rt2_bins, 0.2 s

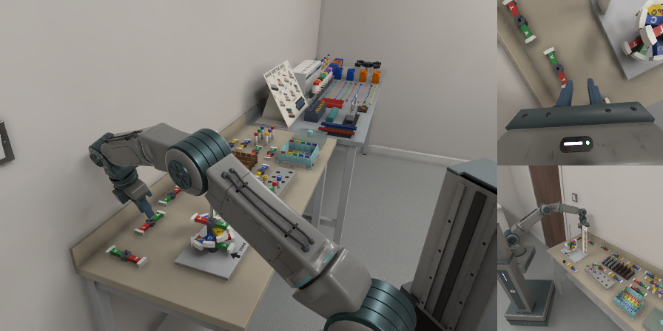R 304 -623 904, -32 -11 -94, -36 93 1, 28. Base. Camera 392 270 1491, -37 -81 -46, -92 40 2

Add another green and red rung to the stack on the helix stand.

0 133 108 111 128 128 168 191 128 128 128
